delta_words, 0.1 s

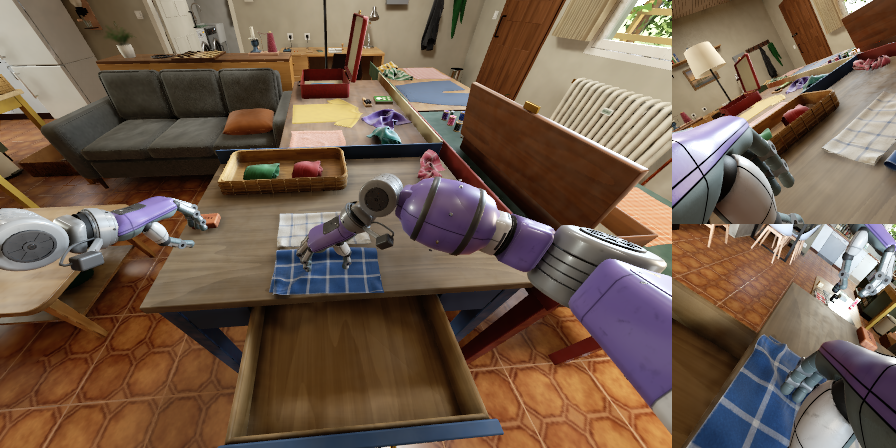R -22 442 305, 0 100 0, -100 0 -2, 72, tips 15 3 124, 21 90 126, 4 90 125, -12 91 122. L -308 358 327, 25 93 27, -32 34 -89, 26, tips 15 -26 124, 21 -67 126, 4 -68 125, -13 -68 122. Base. Head -5 45. Camera 1265, 0 71 71, 100 0 0

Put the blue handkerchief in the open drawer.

R down 8 tipaway 0 close 1t500501500i500499500m500500500r500500500 L right 0 open 1t501501500m500499500r500500500 B500500500 E500501
